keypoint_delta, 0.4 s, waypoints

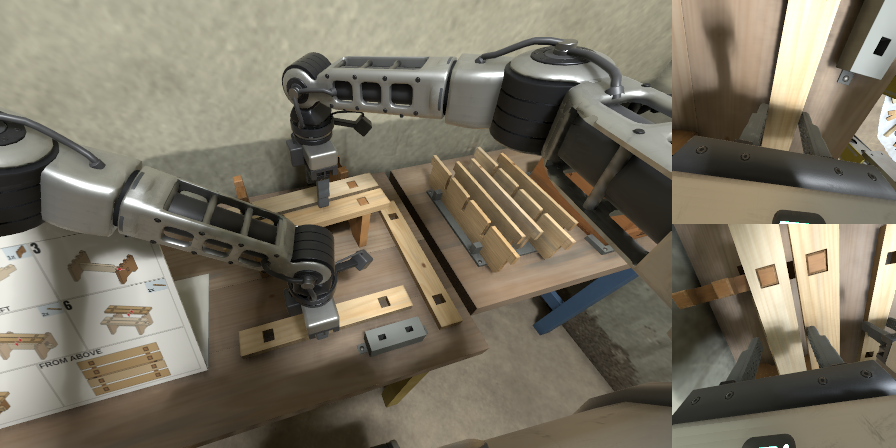R -37 394 422, 0 100 0, 35 -1 -94, 63. L -32 507 203, 0 100 1, 29 1 -96, 43. Base. Head -12 50. Camera 532, 0 77 64, 100 0 0

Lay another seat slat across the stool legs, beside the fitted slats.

R530481477527499510473499490 L492468492495500506500501487 B500500500 E501497
